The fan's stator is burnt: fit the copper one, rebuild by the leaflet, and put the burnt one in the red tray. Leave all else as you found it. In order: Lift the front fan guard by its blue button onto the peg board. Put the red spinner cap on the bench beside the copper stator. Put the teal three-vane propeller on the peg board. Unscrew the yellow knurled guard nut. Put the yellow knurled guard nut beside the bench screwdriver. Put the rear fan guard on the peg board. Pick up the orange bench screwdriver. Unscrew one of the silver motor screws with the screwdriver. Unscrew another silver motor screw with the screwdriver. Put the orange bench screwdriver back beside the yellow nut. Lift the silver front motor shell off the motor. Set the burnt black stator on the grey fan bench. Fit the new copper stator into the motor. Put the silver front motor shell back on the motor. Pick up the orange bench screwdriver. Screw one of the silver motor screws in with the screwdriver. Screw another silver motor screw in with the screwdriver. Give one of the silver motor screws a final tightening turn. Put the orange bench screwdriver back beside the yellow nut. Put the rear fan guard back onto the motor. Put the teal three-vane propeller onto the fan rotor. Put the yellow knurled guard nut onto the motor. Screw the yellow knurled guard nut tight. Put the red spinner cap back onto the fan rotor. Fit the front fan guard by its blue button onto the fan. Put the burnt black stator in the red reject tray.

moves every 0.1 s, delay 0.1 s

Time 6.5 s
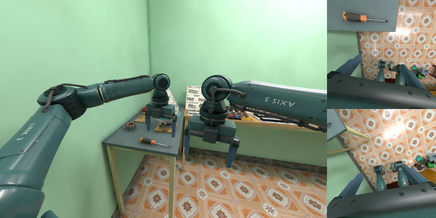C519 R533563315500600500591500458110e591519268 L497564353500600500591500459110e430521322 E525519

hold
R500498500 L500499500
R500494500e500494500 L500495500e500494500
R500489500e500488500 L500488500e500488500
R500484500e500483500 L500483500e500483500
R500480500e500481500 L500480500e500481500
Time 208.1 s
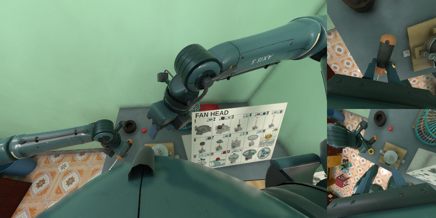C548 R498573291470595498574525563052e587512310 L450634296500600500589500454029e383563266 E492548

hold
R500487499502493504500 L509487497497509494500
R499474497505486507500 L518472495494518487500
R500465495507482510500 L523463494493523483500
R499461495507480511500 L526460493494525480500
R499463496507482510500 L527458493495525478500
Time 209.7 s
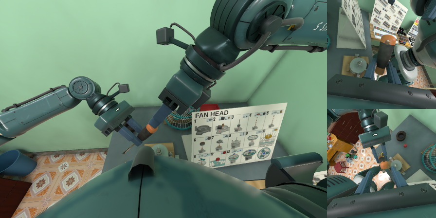C548 R497551289450587496537525589052e598512303 L485576287572555458472468409029e385560269 E492548

L503494499501502495500
L500500500
hold
hold
R493510499
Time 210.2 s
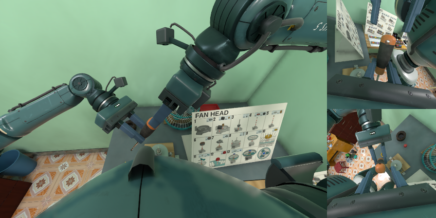C548 R497551289450587496537525589052e598512303 L488571287576547456463475410029e386562270 E492548

R487520497
R483526497
R483527498501500500500
R487523498e483502509
R491517499
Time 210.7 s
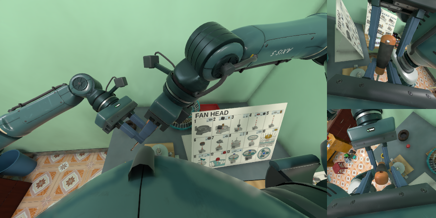C548 R490562287451587497537524590052e591514309 L488571287576548456463475410029e386562270 E492548

R495509500500500500500
hold
hold
hold
R500500500500500500460
R500500500500500500460
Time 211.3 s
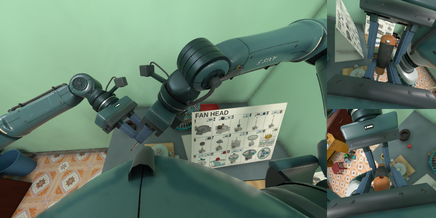C548 R488566287451587497537524590052e587515310 L488571287576548456463475410029e386562270 E492548

R500500500500500500460
R500500500500500500460
R500500500500500500466
hold
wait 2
L500500500500500500513
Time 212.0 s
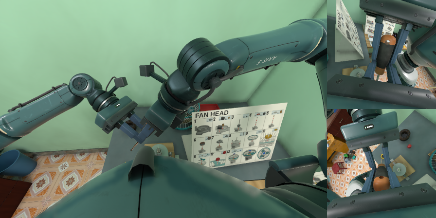C548 R488566287451587497537524590033e587515310 L488571287576548456463475410029e386562270 E492548

hold
hold
hold
L496497503
L488492507
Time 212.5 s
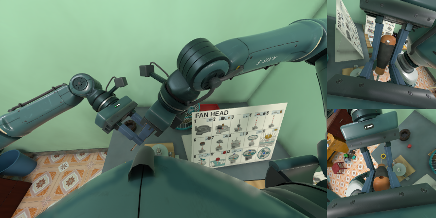C548 R488566287451587497537524590033e587515310 L487570287576548456463475410042e386562270 E492548

L477490510
L468492511
L462497508e484490482
L459505502e482491476
L457511498
